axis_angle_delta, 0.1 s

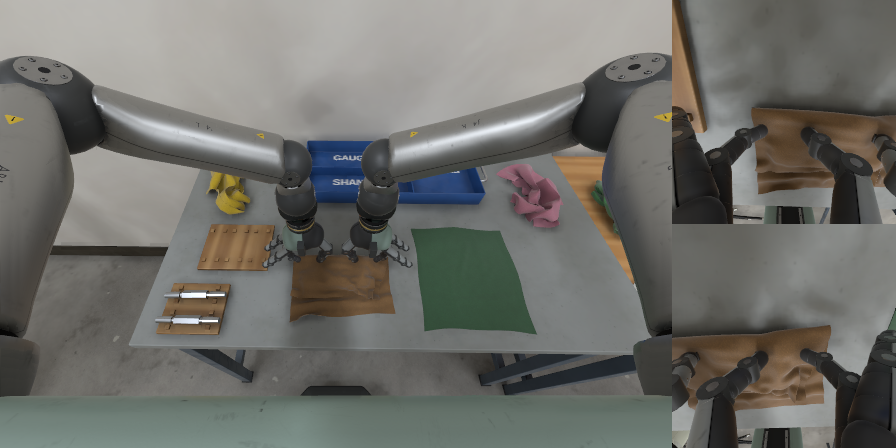R 473 -76 39, -1 1 -100, 0 -100 -1, 36, tips 0 -27 145, 23 101 131, 0 26 147, -23 101 131. L 475 70 35, -1 -2 -100, 0 -100 2, 37, tips 0 29 145, 23 -103 129, 0 -26 146, -23 -101 130. Base. Head 0 54. Camera 127 0 669, 58 0 -81, 0 -100 0

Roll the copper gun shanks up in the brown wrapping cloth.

right position: 0.0 0.0 1.0; rotation: -0.98 0.06 -0.16 0.6; gripper: 3.7; thumb: 0.0 -0.2 0.1; index: 0.0 0.3 -0.2; middle: 0.0 0.0 0.0; ring: 0.0 0.2 -0.2
left position: 0.1 0.0 1.2; rotation: 0.96 -0.09 0.26 0.3; gripper: 3.7; thumb: 0.0 -0.1 0.0; index: 0.0 0.0 0.0; middle: 0.0 -0.1 0.0; ring: 0.0 -0.2 -0.2
base: 0.0 0.0 0.0
head: -0.1 0.0
